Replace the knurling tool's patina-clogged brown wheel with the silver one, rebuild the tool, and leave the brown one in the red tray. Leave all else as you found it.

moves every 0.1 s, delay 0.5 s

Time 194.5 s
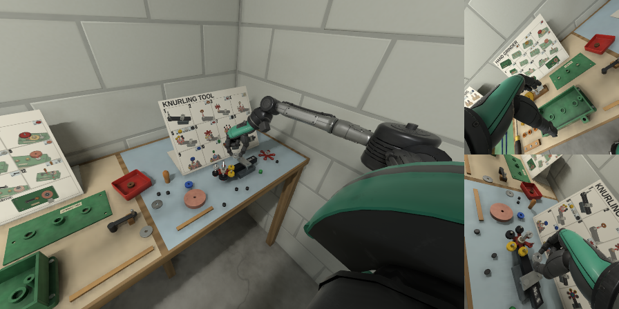C537 R503601385500600500400500507010t515529624i515564625m507544566r490542559l479540554e583548323 L387565267500600499561499421096t515512623i521394624m504394625r487393622l472396602e392561176 E462534

hold
hold
R500504500
R500507501
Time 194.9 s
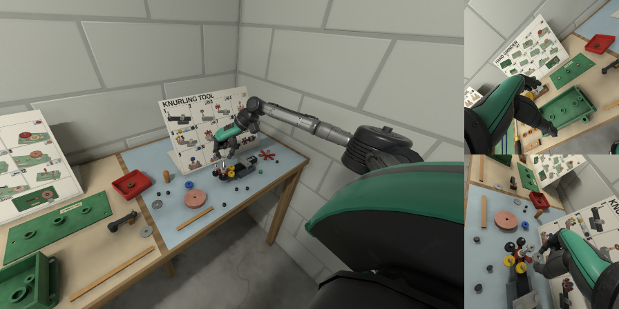C537 R497602383500600500400500498010t515529624i515564625m507544566r490542559l479540554e578551326 L387565267500600499561499421096t515512623i521394624m504394625r487393622l472396602e392561176 E462534

R500508501
R500506501
R500506500
R500505500
hold
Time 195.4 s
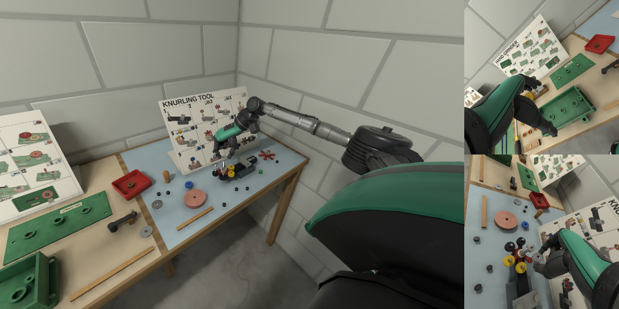C537 R497602383500600500400500498010t515529624i515564625m507544566r490542559l479540554e578551326 L387565267500600499561499421096t515512623i521394624m504394625r487393622l472396602e392561176 E462534

hold
hold
R500503499t499505499m500500501
R500507499
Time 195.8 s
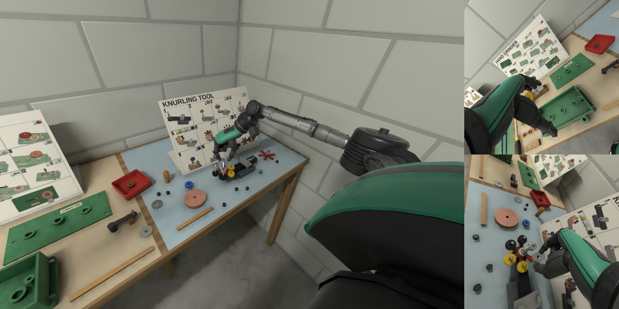C537 R497605383500600500400500498010t515529624i515564625m507544566r490542559l479540554e577552326 L387565267500600499561499421096t515512623i521394624m504394625r487393622l472396602e392561176 E462534

R500509500
R500508500t500504499i500496499
R500505500t500501500i500499500
Rt500499500i500501500
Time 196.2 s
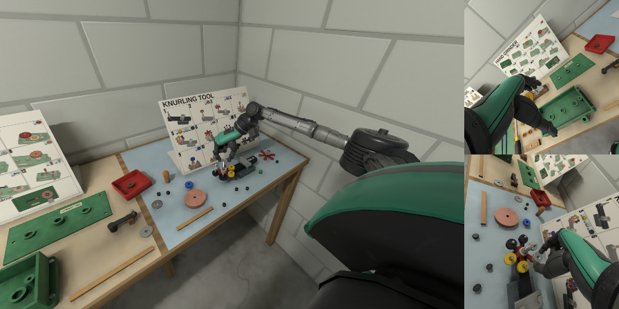C537 R497606383500600500400500498010t516529624i515564625m507544566r490542559l479540554e577552326 L387565267500600499561499421096t515512623i521394624m504394625r487393622l472396602e392561176 E462534

Rt500498500i500501500
Rt500498500i500502500
Rt501497500i500503500
Rt501496500i500505500m500500501r500500501l500500501
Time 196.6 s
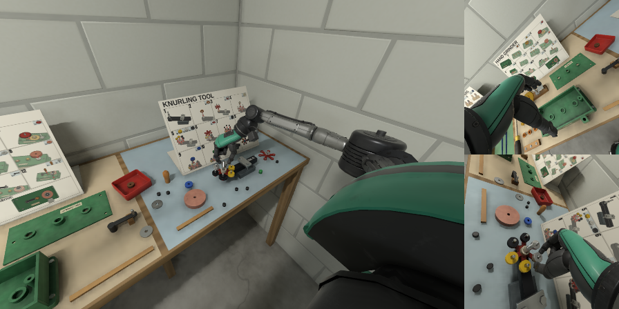C537 R497609383500600500400500498010t514529624i515564625m507544567r490542559l479540554e577553326 L387565267500600499561499421096t515512623i521394624m504394625r487393622l472396602e392561176 E462534

Rm500500502r500500502l500500503
Ri500502500m500501504
Rr499500502l500500503
Rm500500502r499500502
